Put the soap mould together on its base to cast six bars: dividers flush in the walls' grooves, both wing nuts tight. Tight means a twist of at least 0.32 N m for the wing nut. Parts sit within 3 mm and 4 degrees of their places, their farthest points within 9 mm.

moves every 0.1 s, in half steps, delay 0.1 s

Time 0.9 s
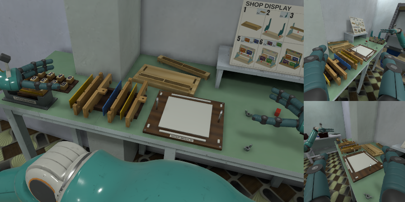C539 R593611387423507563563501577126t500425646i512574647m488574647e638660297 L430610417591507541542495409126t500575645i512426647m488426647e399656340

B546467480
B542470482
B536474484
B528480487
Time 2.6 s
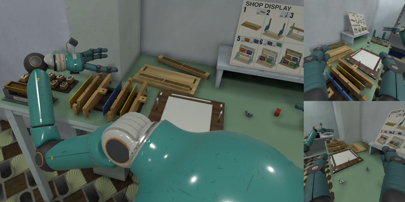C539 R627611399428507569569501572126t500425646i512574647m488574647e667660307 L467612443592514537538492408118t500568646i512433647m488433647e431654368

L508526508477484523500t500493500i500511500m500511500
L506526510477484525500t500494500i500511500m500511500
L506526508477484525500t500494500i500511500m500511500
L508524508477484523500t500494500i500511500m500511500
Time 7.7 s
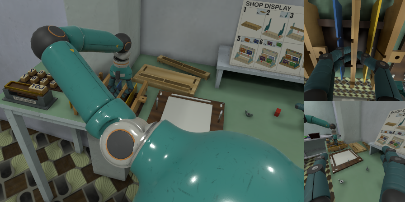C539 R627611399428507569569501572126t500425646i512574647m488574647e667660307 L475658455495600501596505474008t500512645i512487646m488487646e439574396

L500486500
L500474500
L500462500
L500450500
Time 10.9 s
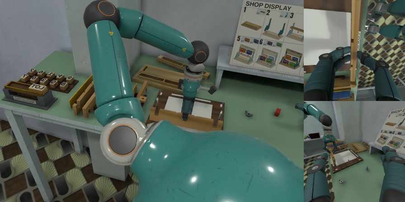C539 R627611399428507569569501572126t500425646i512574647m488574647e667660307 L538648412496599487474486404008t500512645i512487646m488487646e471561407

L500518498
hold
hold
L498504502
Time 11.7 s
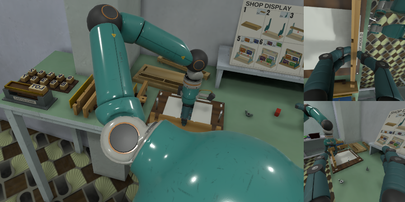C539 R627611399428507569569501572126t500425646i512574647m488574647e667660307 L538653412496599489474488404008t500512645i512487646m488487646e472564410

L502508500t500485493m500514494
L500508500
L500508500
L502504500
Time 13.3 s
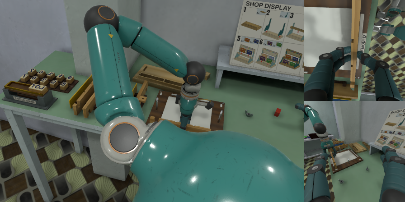C539 R627611399428507569569501572126t500425646i512574647m488574647e667660307 L537657411501600507474507404008t500512645i512487646m488487646e470565410

L500502500500500500500
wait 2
Lt500489495i500510496m500511496
Lt500496499i500504499m500504499
Lt500501500i500499500m500499500
Lt500502500i500498500m500498500
Lt500503500i500497500m500497500
Lt500504500i500496500m500496500
Lt500505500i500496500m500496500
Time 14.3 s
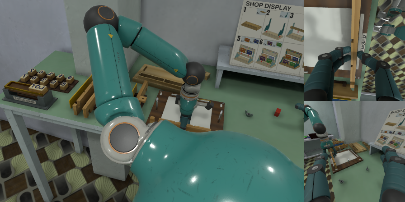C539 R627611399428507569569501572126t500425646i512574647m488574647e667660307 L537657411501600507474507404013t500515645i512484646m488485646e470565410

Lt500504500
hold
hold
hold
hold
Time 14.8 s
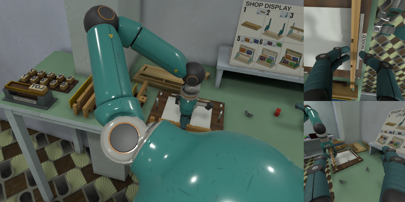C539 R627611399428507569569501572126t500425646i512574647m488574647e667660307 L537657411501600507474507404022t500520645i512481646m488481647e470565410

L500492500
L500480500
L500466500e484498493
L500456500
L500452500
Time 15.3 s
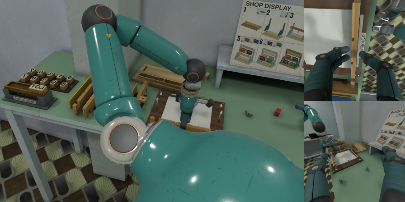C539 R627611399428507569569501572126t500425646i512574647m488574647e667660307 L538653411501600507474507404022t500520645i512481646m488481647e469564409

L502452500
L500462500
L500474500
L500486500
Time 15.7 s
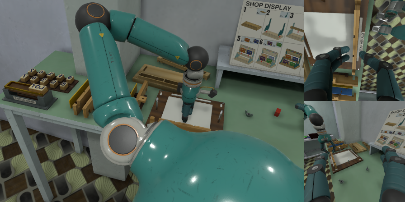C539 R627611399428507569569501572126t500425646i512574647m488574647e667660307 L538644411501600507474507404022t500520645i512481646m488481647e466562406

hold
hold
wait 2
L498500504
L496498510502496500500
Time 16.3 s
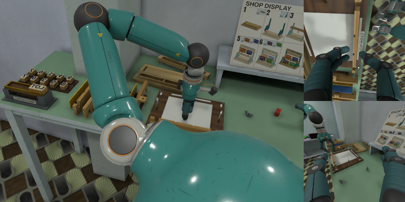C539 R627611399428507569569501572126t500425646i512574647m488574647e667660307 L538642411501600507474507404022t500520645i512481646m488481647e465561406

L491494518504492502500
L487492526506490502500e494492492
L481490531506488502500e490488488
L477486537506486502500e487488485
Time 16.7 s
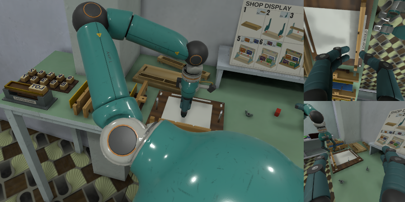C539 R627611399428507569569501572126t500425646i512574647m488574647e667660307 L536641414500600510479510403022t500520645i512481646m488481647e464561405

L472484545508484502500e485488483
L468482549510480502500e483488481
L462476553510478500500e479488477
L456474556510476500500e477490477
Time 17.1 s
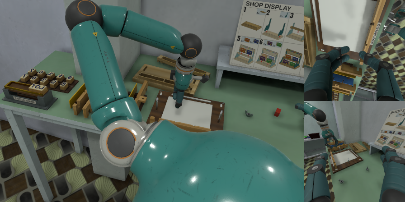C539 R627611399428507569569501572126t500425646i512574647m488574647e667660307 L531638422497599514489514402022t500520645i512481646m488481647e461558401

L448472558510472500500e475492477
L442470560512470500500e475492475
L438468560512470498500e473494473
L432468558510468498500e471496475
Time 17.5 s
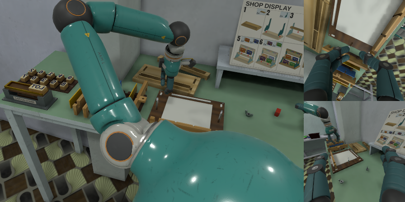C539 R627611399428507569569501572126t500425646i512574647m488574647e667660307 L519631436493597522511522403022t500520645i512481646m488481647e455557396

L424468555508466498500e469500475
L420470553508466496500e469502473
L416474549508466494500e467508475
L414474545508464494500e467510477
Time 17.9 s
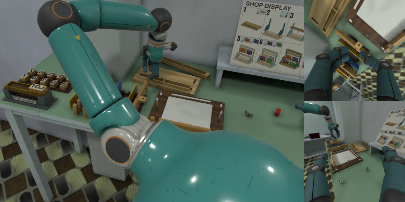C539 R627611399428507569569501572126t500425646i512574647m488574647e667660307 L503625448490596526535527410022t500520645i512481646m488481647e448557390

L413480539504464494500e469512479
L411488533502466494500e471516481
L413494529502466492500e471518483
L415500525500468492500
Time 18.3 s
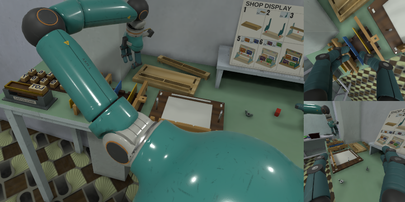C539 R627611399428507569569501572126t500425646i512574647m488574647e667660307 L484620457489596526558528424022t500520645i512481646m488481647e441560386

L419508521498470492500e474524491
L423514515496470492500e476526495
L429518513496472492500e478528497
L436522512494474492500e482528499
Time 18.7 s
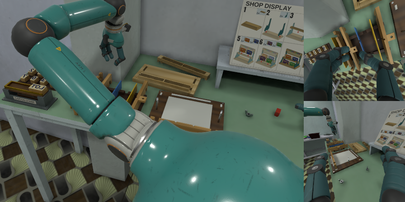C539 R627611399428507569569501572126t500425646i512574647m488574647e667660307 L468621461490597523574523437022t500520645i512481646m488481647e435566383

L444528508492476494500e484528503
L450528506492478494500e486528505
L456530504492480494500e488528508
L460532505492482496500e492524508
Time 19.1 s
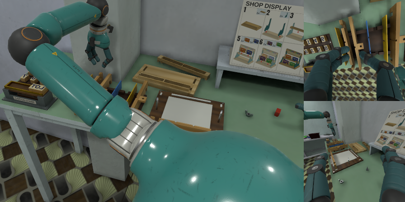C539 R627611399428507569569501572126t500425646i512574647m488574647e667660307 L453627463493598516587514453022t500520645i512481646m488481647e431571384

L466526505494484498500e496520510
L472526503492486498500e498518510
L478526501492488498500e498518512
L480522501494488498500e498514510
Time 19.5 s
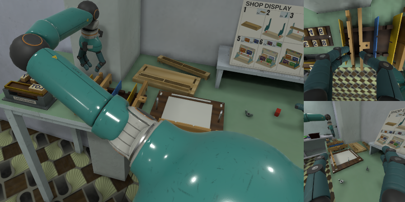C539 R627611399428507569569501572126t500425646i512574647m488574647e667660307 L446633464494599510593509464022t500520645i512481646m488481647e430576386

L482520503494490498500e500514510
L486520501494492500500
L488516502496494500500
L490512502496494500500
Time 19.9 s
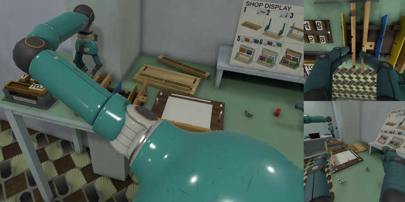C539 R627611399428507569569501572126t500425646i512574647m488574647e667660307 L442638464495600505595506470022t500520645i512481646m488481647e430579388

L492510502496494500500
L496508500
L496504500498498500500
L498502500
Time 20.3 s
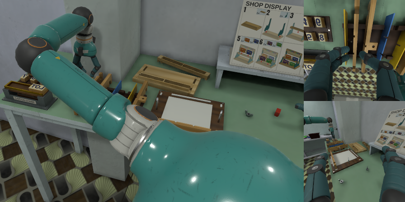C539 R627611399428507569569501572126t500425646i512574647m488574647e667660307 L440640464495600502596505474022t500520645i512481646m488481647e430580390

hold
hold
L500508500
L500518500
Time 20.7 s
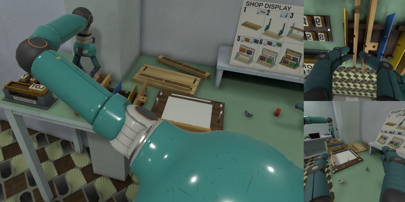C539 R627611399428507569569501572126t500425646i512574647m488574647e667660307 L440640464495600501597505474022t500520645i512481646m488481647e430580390

L498530500
L498536500
L498532500500500502500
L500522502
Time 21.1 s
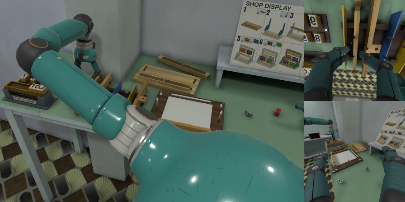C539 R627611399428507569569501572126t500425646i512574647m488574647e667660307 L440646464495600501597505474022t500520645i512481646m488481647e430581390

L500512500
hold
L500500500
hold
L500502500
L500512498500500498500
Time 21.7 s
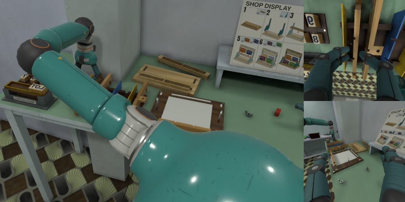C539 R627611399428507569569501572126t500425646i512574647m488574647e667660307 L440649464494600501596506474022t500520645i512481646m488481647e431581391

L502524498
L502532498498498498500
L502536498
L500530500
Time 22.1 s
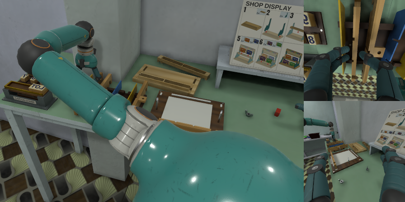C539 R627611399428507569569501572126t500425646i512574647m488574647e667660307 L440654464496600501597504475022t500520645i512481646m488481647e431582391

L500520500
L500510500
L500504498
hold
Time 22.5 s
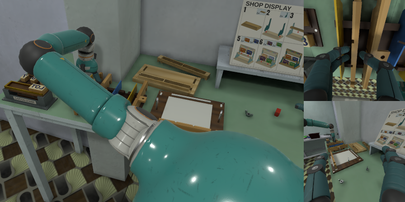C539 R627611399428507569569501572126t500425646i512574647m488574647e667660307 L440658464496600500597504475022t500520645i512481646m488481647e431583392

Lt500496500i500504500m500504500
Lt500495500i500505500m500505500
Lt500495500m500505500
Lt500495500i500505500m500505500
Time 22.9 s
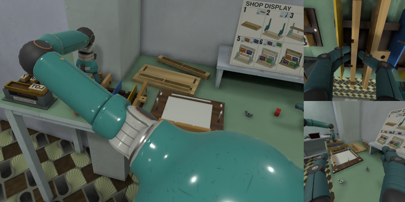C539 R627611399428507569569501572126t500425646i512574647m488574647e667660307 L440658464496600500597504475015t500516645i512484647m488484647e431583392

Lt500495500i500505500m500505500
Lt500499500i500505500m500501500
Lt500494497i500504498m500505498
Lt500488494i500508496m500509496
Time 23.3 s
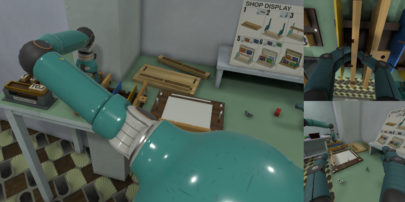C539 R627611399428507569569501572126t500425646i512574647m488574647e667660307 L440658464496600501597504475011t500515646i512487647m488486647e431583392

Lt500482491i500512494m500513494
hold
Li500512495m500513495
Lt500484493
hold
L500498500
L500488500
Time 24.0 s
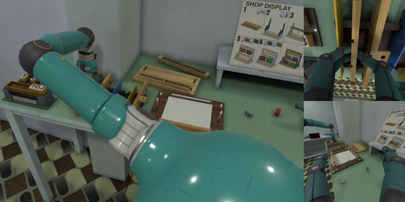C539 R627611399428507569569501572126t500425646i512574647m488574647e667660307 L440658464496600500597504475008t500513645i512487646m488487646e431583392

L500474500
L500462500
L500452500
L502438500
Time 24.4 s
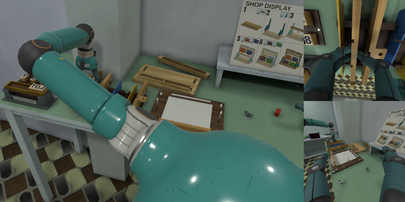C539 R627611399428507569569501572126t500425646i512574647m488574647e667660307 L440654464496600500597504475008t500513645i512487646m488487646e431582391

L504428500500498500500
L518438499500492498500
L536454495500484498500
L558476490500476498500
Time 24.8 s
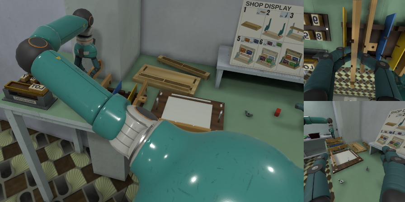C539 R627611399428507569569501572126t500425646i512574647m488574647e667660307 L442640464497600501597504478008t500513645i512487646m488487646e431580390

L575490487500468496500
L585498485500464496500
L587500485500464496500
L587500485500464496500
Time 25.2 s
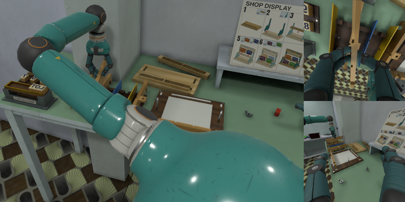C539 R627611399428507569569501572126t500425646i512574647m488574647e667660307 L457637461498600501600502499008t500513645i512487646m488487646e431580391

L587498487500462494500
L589500487500462494500
L588500489500462496500
L588500491500462496500
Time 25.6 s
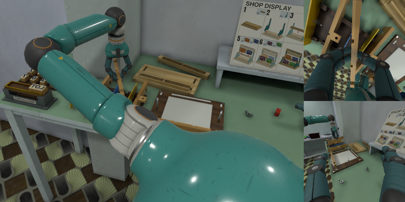C539 R627611399428507569569501572126t500425646i512574647m488574647e667660307 L476637458501600501596499527008t500513645i512487646m488487646e433583396

L588498493502462496500e527510537
L588498495502464496500
L590498497502464494500
L592502499500462496500
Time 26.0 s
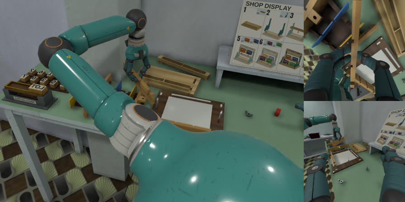C539 R627611399428507569569501572126t500425646i512574647m488574647e667660307 L495637457503600503585496552008t500513645i512487646m488487646e439586404

L592500503502462496500
L594500505504462496500
L594498505504462496500
L594498507502462496500
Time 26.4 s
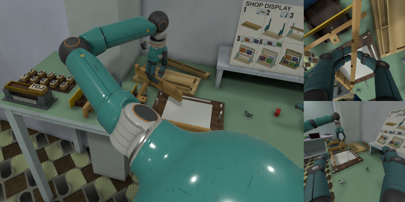C539 R627611399428507569569501572126t500425646i512574647m488574647e667660307 L512637458505600505570493571008t500513645i512487646m488487646e450590415

L596500508502464498500e574504543
L596500508502464498500e579504539
L594502507504464496500e581508535
L582512507504468496500e571510527
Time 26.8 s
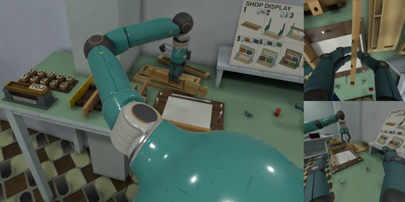C539 R627611399428507569569501572126t500425646i512574647m488574647e667660307 L533637459504600508548491587008t500513645i512487646m488487646e466592425

L566528506502472498500
L544544504502482498500
L524558501502490498500
L508552500
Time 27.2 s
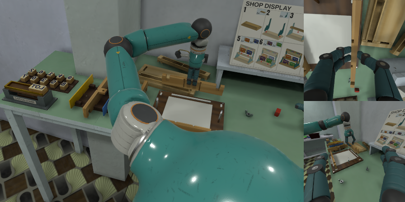C539 R627611399428507569569501572126t500425646i512574647m488574647e667660306 L550643461503599511527488596008t500513645i512487646m488487646e479596429

L502536500
L500516500
hold
L500500500
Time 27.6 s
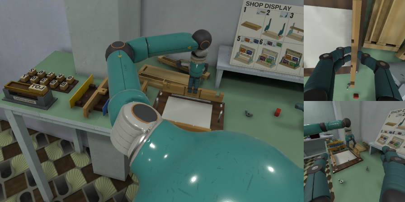C539 R627611399428507569569501572126t500425646i512574647m488574647e667660306 L551651461504599512525487596008t500513645i512487646m488487646e479600430

hold
hold
L498506500498500500500
L496514500
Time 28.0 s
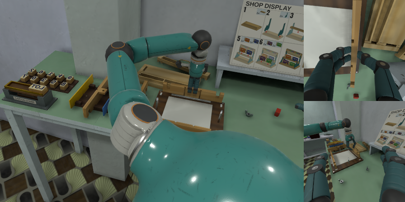C539 R627611399428507569569501572126t500425646i512574647m488574647e667660306 L551652461504599512525487596008t500513645i512487646m488487646e479600430

L496516500498500500500
L498512500
L498510500
L500508498500500498500
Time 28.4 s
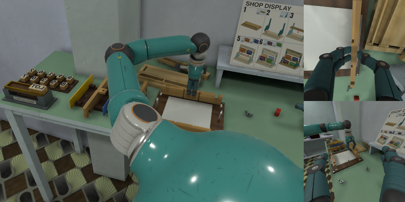C539 R627611399428507569569501572126t500425646i512574647m488574647e667660306 L551655461504599511525489596008t500513645i512487646m488487646e478601430

L498504500
L496500500500500500500
L498500498500500502500
L500502498500500504500
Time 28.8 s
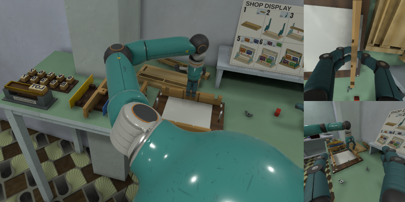C539 R627611399428507569569501572126t500425646i512574647m488574647e667660306 L550656461505599511525489596008t500513645i512487646m488487646e478602430

L500502498498500504500
L500500500494500502500
L502502504488500504500
L504504508482500505500
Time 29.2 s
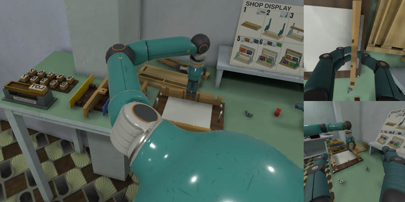C539 R627611399428507569569501572126t500425646i512574647m488574647e667660306 L550656461503600508525492597008t500513645i512487646m488487646e479602430

L504506510480500505500
L502504510484500505500
L502502506490500504500
L500502502494500502500
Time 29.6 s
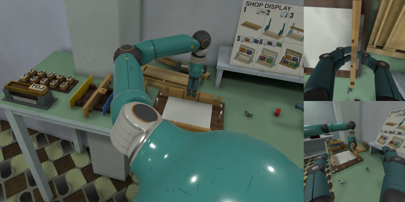C539 R627611399428507569569501572126t500425646i512574647m488574647e667660306 L551657463499600495525506597008t500513645i512487646m488487646e485603431

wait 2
L500502500t500488495i500509496m500510496
Lt500496499i500503499m500504499
Lt500501500i500499500m500499500
Lt500502500i500498500m500498500
Lt500503500i500497500m500497500
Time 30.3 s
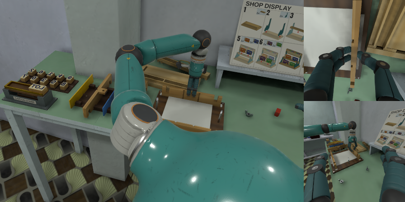C539 R627611399428507569569501572126t500425646i512574647m488574647e667660306 L551657463498600493525507597010t500513645i512487646m488487647e487603431

Lt500504500i500496500m500496500
Lt500505500i500496500m500496500
hold
hold
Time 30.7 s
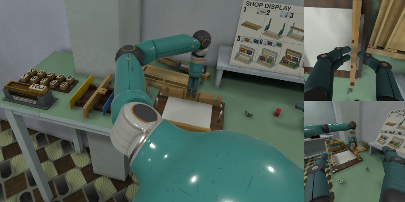C539 R627611399428507569569501572126t500425646i512574647m488574647e667660306 L551657463498600493525507597019t500518645i512482646m488482647e487603431

Lm500499500
hold
hold
L500486500
L498472500500502500500
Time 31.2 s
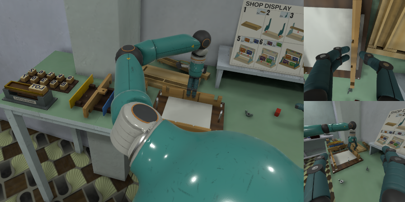C539 R627611399428507569569501572126t500425646i512574647m488574647e667660306 L551657463498600493525507597022t500520645i512481646m488481647e487603431

L490458498500510500500
L478456495500518500500t500504500i500495500m500496500
L466462493502526498500t500513500i500487500m500487500
L458472490502534498500t500516500i500484500m500484500
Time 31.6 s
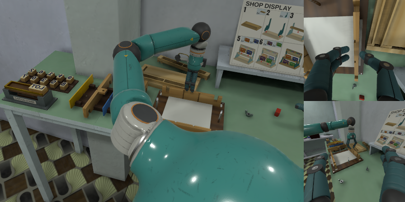C539 R627611399428507569569501572126t500425646i512574647m488574647e667660306 L549650462498600493532507595024t500521645i512480646m488480647e485600431

L454480488502538500500
L454484488500538500500
L456486490500536500500
L454488490500536500500
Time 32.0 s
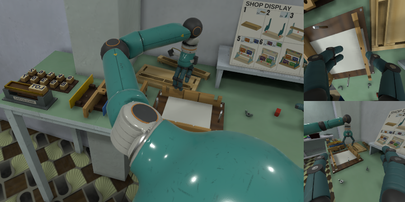C539 R627611399428507569569501572126t500425646i512574647m488574647e667660306 L538644460497600495558505581055t500536645i512465646m488465647e475597429

L454490488500538500500
L454492488502538498500
L456496490502536498500
L454498490500536500500
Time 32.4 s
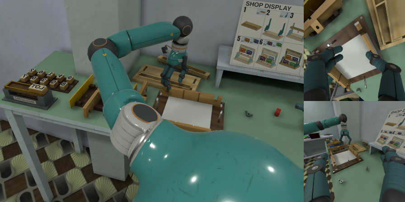C539 R627611399428507569569501572126t500425646i512574647m488574647e667660306 L530642458497600497577504564055t500537645i512464646m488464647e466595425

L454500488500538500500
L454502488500538498500
L456502490500536498500
L454504490500536500500
